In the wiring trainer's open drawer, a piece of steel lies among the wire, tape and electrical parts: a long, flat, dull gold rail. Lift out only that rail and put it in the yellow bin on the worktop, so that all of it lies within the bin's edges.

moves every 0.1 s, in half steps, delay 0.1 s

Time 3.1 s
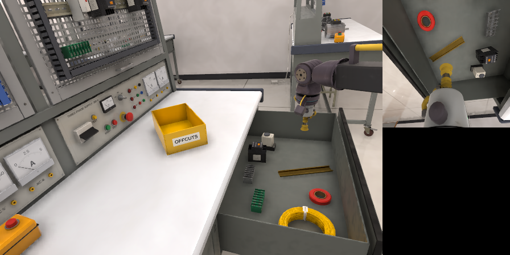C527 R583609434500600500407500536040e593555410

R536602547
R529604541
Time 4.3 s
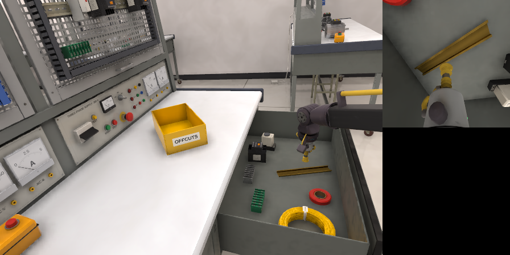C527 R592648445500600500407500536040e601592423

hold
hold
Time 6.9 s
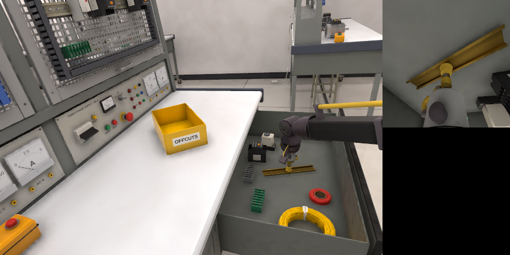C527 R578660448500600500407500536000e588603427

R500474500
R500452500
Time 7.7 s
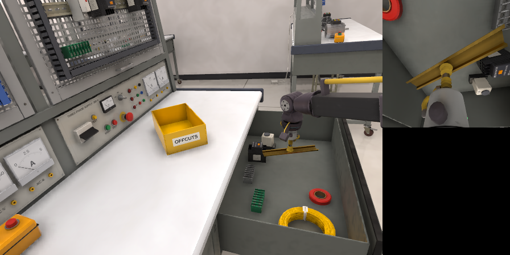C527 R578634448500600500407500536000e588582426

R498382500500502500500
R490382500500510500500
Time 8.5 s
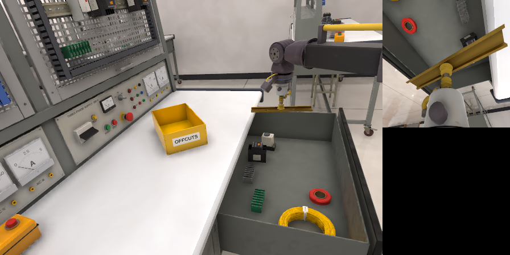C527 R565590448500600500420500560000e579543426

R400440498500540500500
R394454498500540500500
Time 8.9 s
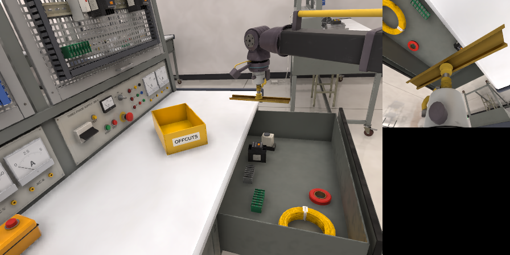C527 R545579448501600500440500580000e561532427

R386478498500540500500
R384486498500540500500
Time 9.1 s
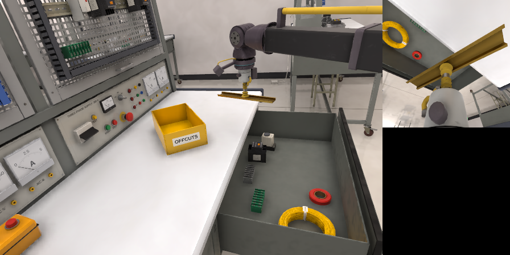C527 R534576448500600500452500588000e551529427

R384490498500540500500
R384496498500540502500
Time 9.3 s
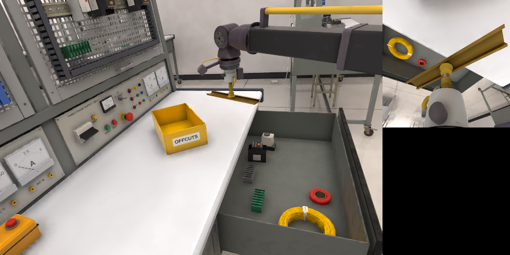C527 R522575447500600500465500594000e540528428

R384502500500540502500
R384506498500540500500
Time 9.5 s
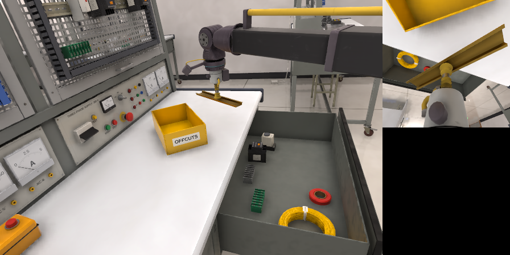C527 R510575447500600500478500598000e529527428

R388508498500538500500
R396512498500530500500
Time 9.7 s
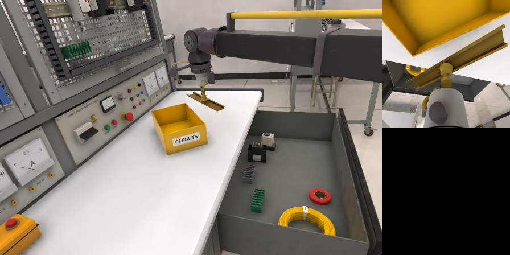C527 R499575447500600500492500600000e519528429

R408514499500522502500
R422514499500514502500
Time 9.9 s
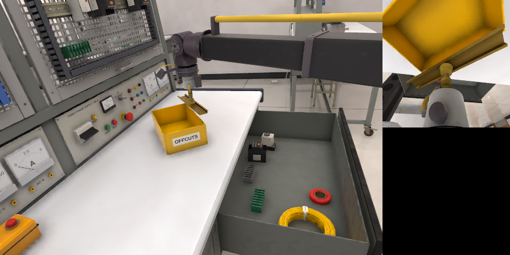C527 R489577447500600500501500600000e508529429

R436512498500508500500
R452510498500504500500
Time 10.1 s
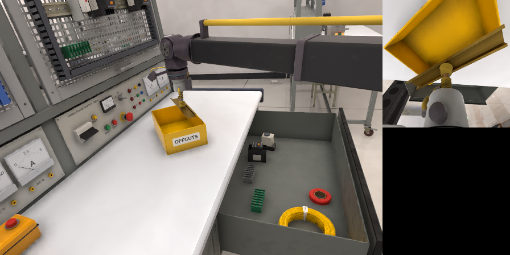C527 R481578447500600500506500600000e501530429

R466508499
R482504499
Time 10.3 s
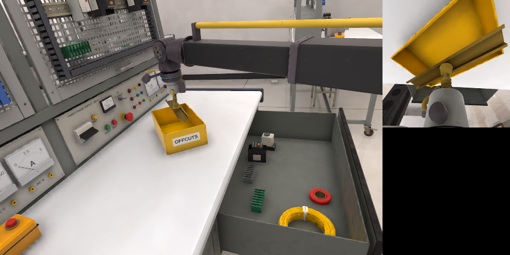C527 R477579447500600500507500600000e496531429

hold
hold
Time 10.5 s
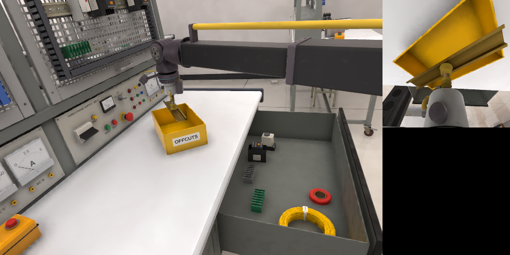C527 R475579446500600500507500600000e493532429

hold
R504512500
R506528502
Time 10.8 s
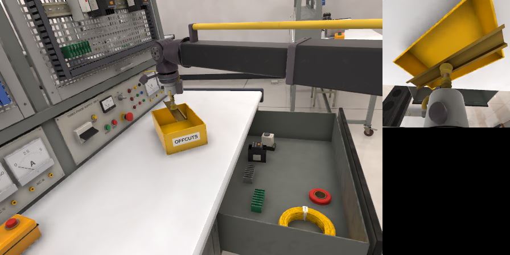C527 R475580446500600500507500600000e493532429

R504546502
R502556500
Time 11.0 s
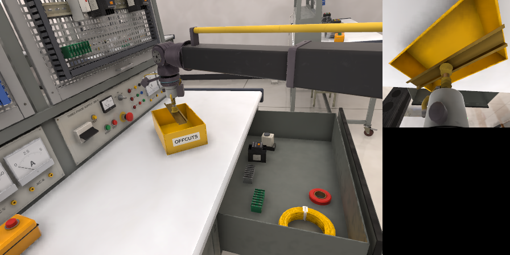C527 R476583447500600500507500600000e494534429

R502562500
R502560500
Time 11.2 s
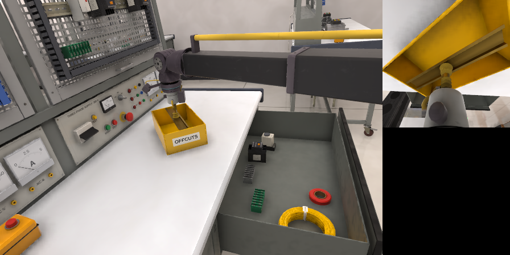C527 R476589447500600500507500600000e494539429

R500554500
R500546500
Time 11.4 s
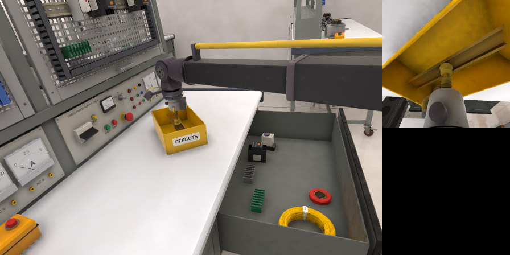C527 R476595447500600500507500600000e494545429

R500540500
R500530500
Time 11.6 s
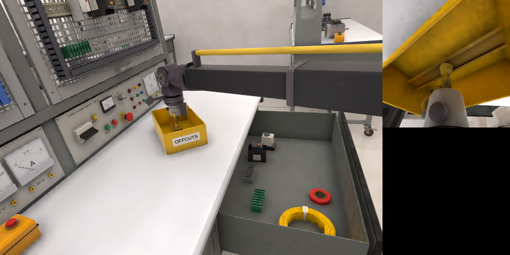C527 R476600447500600500507500600000e494549429

R500520500
R500514500
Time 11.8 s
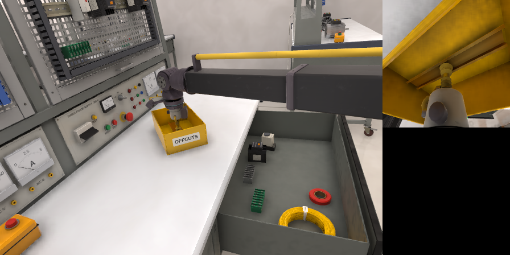C527 R476602447500600500507500600000e494552429

hold
hold
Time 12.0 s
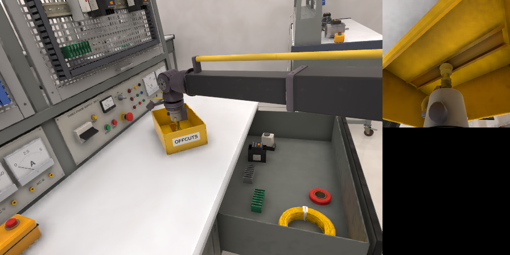C527 R476604447500600500507500600000e494553429

R500502500500500500530
hold
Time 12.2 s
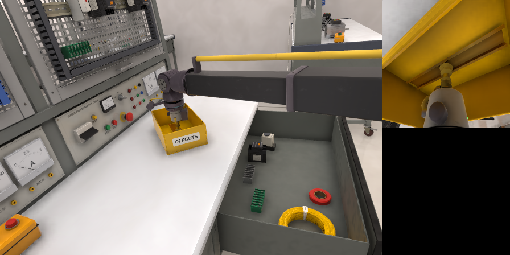C527 R476604447500600500507500600000e494554429

hold
hold
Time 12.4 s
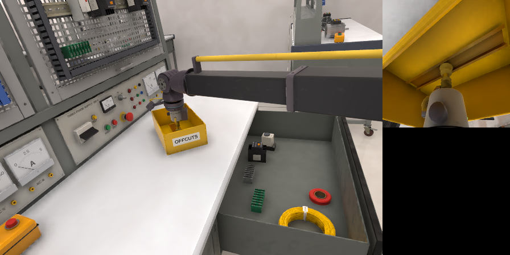C527 R476604447500600500507500600040e494554429

hold
hold
hold
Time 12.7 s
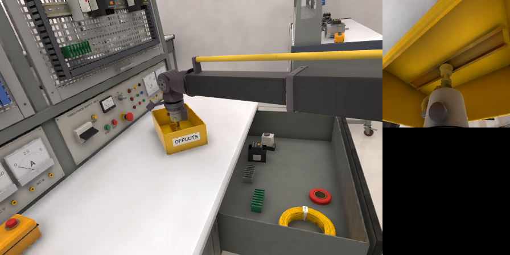C527 R476604447500600500507500600040e494554429

R500492500
R500484500
R500468500
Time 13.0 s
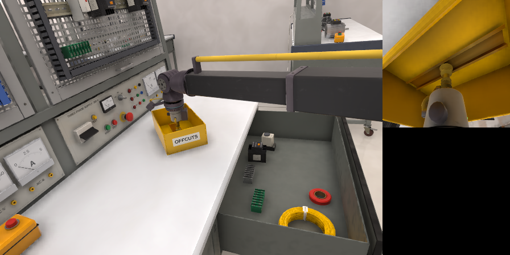C527 R476603447500600500507500600040e494553429

R500454500
R500438500
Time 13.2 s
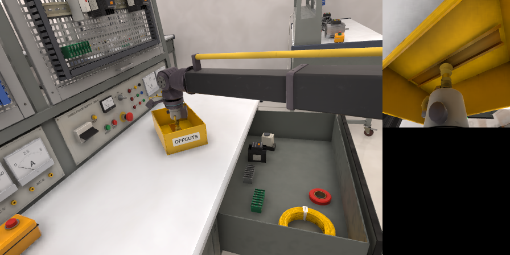C527 R476601447500600500507500600040e494551429

R502424500
R502412500
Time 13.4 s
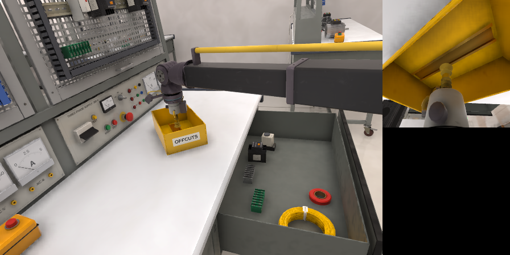C527 R476595447500600500507500600040e494546429

R500404500
R500406498
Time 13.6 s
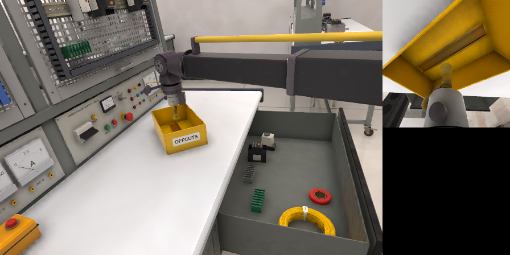C527 R476586447500600500507500600040e494538429

R500412500
R500428500
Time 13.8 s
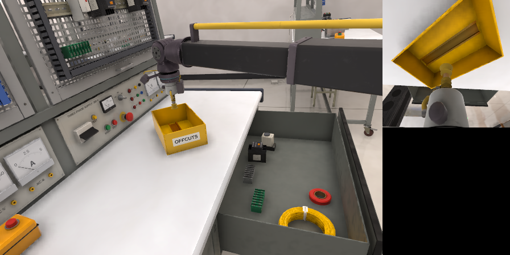C527 R476577447500600500507500600040e494529429

R500438500
R500452500
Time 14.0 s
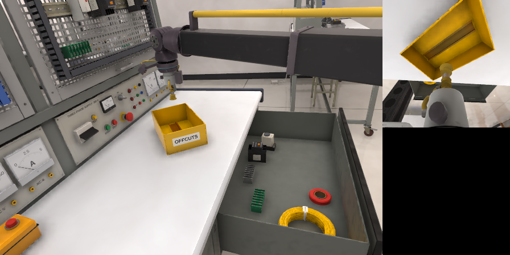C527 R476569447500600500507500600040e494522429

R500462500
R500478500
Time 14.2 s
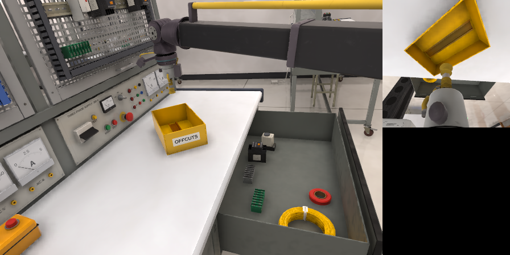C527 R476564447500600500507500600040e494518429

hold
hold
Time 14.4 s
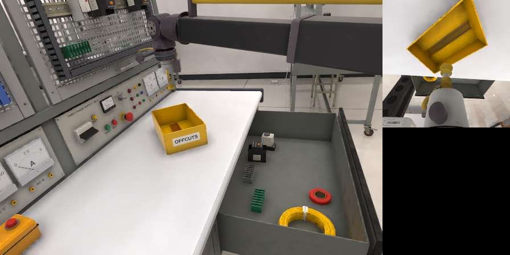C527 R476561447500600500507500600040e494515429

hold
hold
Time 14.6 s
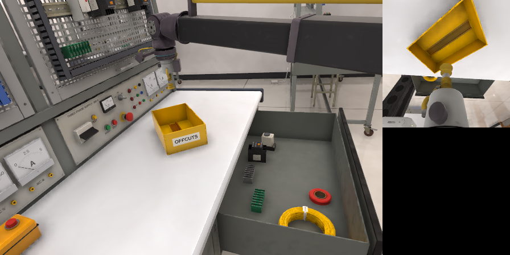C527 R476561447500600500507500600040e494515429

hold
hold
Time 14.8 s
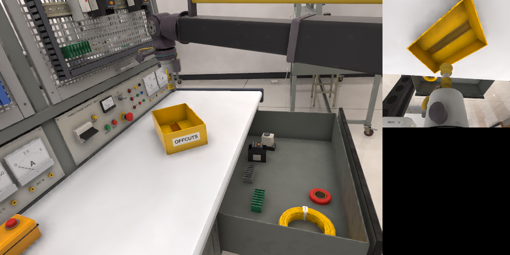C527 R476561447500600500507500600040e494515429

hold
hold
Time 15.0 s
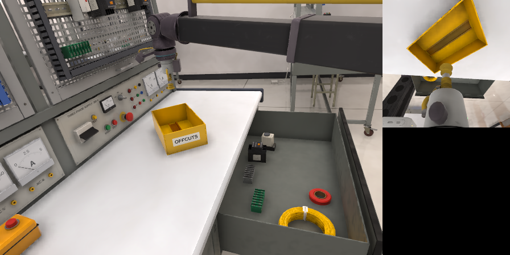C527 R476561447500600500507500600040e494515429

hold
